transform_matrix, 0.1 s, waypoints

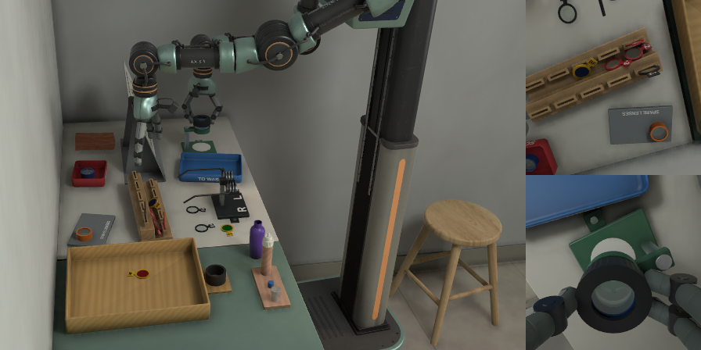R 402 -281 115, 0 0 -100, 89 -46 0, 46, tips 0 -33 145, 12 30 146, -12 30 146. L 636 104 236, 0 0 -100, 44 90 0, 126, tips 0 75 145, 12 -74 147, -12 -74 147. Base. Camera 866 1665 1065, -29 -82 -50, -95 30 6
right matrix: 0.455 0.890 0.003 0.402 0.890 -0.455 0.001 -0.281 0.002 0.003 -1.000 0.115; gripper: 0.046; thumb: 0.000 -0.033 0.145; index: 0.012 0.030 0.146; middle: -0.012 0.030 0.146
left matrix: -0.900 0.437 -0.002 0.636 0.437 0.900 0.002 0.104 0.003 0.001 -1.000 0.236; gripper: 0.126; thumb: 0.000 0.075 0.145; index: 0.012 -0.074 0.147; middle: -0.012 -0.074 0.147
base: 0.000 0.000 0.000

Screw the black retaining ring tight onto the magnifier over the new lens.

right matrix: 0.917 0.398 0.003 0.403 0.398 -0.917 -0.001 -0.281 0.002 0.002 -1.000 0.115; gripper: 0.031; thumb: 0.000 -0.006 0.136; index: 0.012 0.008 0.140; middle: -0.012 0.008 0.140
left matrix: -0.902 0.433 -0.004 0.636 0.433 0.902 0.005 0.103 0.006 0.003 -1.000 0.236
